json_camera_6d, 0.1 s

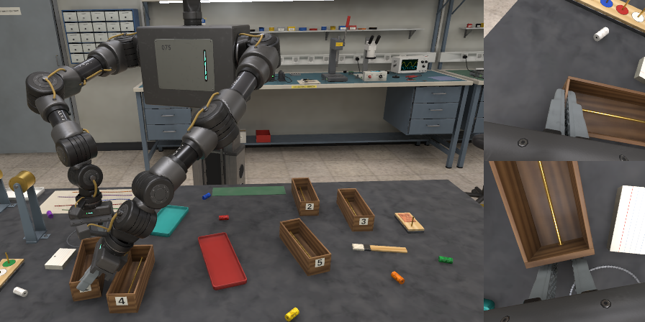R -421 241 1062, 5 97 26, -97 11 -20, 21. L -376 292 868, -64 76 14, -23 -36 90, 3. Base. Camera 635, -2 -93 -37
{"right": {"position": [-0.421, 0.241, 1.062], "rotation": [0.220, 0.239, -0.946, -0.974, 0.107, -0.200], "gripper": 0.021}, "left": {"position": [-0.376, 0.292, 0.868], "rotation": [-0.736, -0.542, -0.406, -0.232, -0.361, 0.903], "gripper": 0.003}, "base": [0.000, 0.000, 0.000]}

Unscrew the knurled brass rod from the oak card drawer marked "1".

{"right": {"position": [-0.424, 0.240, 1.060], "rotation": [0.183, 0.244, -0.952, -0.897, 0.437, -0.060], "gripper": 0.021}, "left": {"position": [-0.376, 0.292, 0.868], "rotation": [-0.734, -0.544, -0.407, -0.232, -0.362, 0.903], "gripper": 0.000}, "base": [0.000, 0.000, 0.000]}
